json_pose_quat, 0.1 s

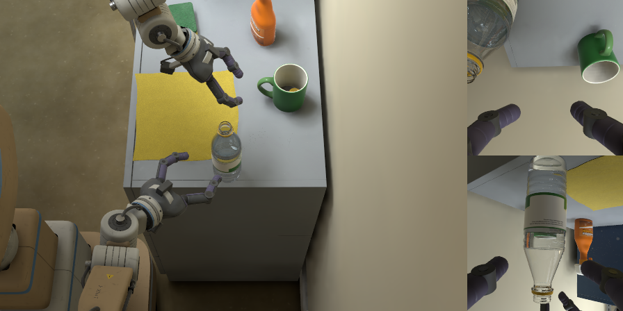R 453 122 161, 56 73 -41, -79 61 0, 67, tips 0 -42 146, 0 41 146. L 529 266 241, 59 -4 -80, 2 100 -3, 46, tips 0 32 146, 0 -31 147. Camera 537 -410 1321, -1 44 -90, 100 0 -1
{"right": {"position": [0.453, 0.122, 0.161], "rotation": [0.490, -0.373, 0.751, 0.240], "gripper": 0.067, "thumb": [0.000, -0.042, 0.146], "index": [0.000, 0.041, 0.146]}, "left": {"position": [0.529, 0.266, 0.241], "rotation": [0.312, 0.003, 0.950, -0.018], "gripper": 0.046, "thumb": [0.000, 0.032, 0.146], "index": [0.000, -0.031, 0.147]}}

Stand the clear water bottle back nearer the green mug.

{"right": {"gripper": 0.066}, "left": {"position": [0.495, 0.230, 0.254], "rotation": [0.308, 0.038, 0.950, -0.027]}}
